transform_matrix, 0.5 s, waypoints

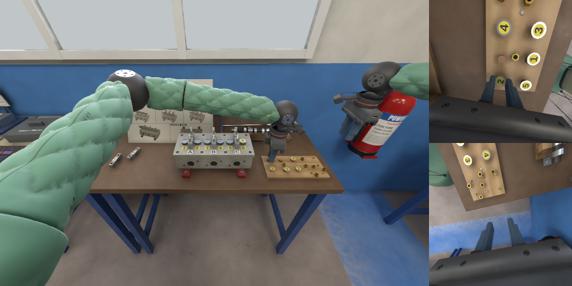R 653 -503 152, 0 0 -100, 100 -1 0, 31. L 651 -243 34, 0 0 -100, -99 17 0, 22. Base. Head 0 39. Camera 147 -7 528, 77 0 -64, 0 -100 0
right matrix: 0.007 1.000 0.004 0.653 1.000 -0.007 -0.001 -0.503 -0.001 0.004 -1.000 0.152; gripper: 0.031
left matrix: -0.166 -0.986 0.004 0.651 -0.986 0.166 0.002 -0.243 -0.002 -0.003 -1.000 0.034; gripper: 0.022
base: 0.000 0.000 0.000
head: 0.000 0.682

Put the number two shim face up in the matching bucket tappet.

right matrix: 0.007 1.000 0.004 0.653 1.000 -0.007 0.000 -0.503 0.000 0.004 -1.000 0.152
left matrix: -0.101 -0.995 -0.001 0.657 -0.995 0.101 -0.001 -0.112 0.001 0.001 -1.000 0.177; gripper: 0.000
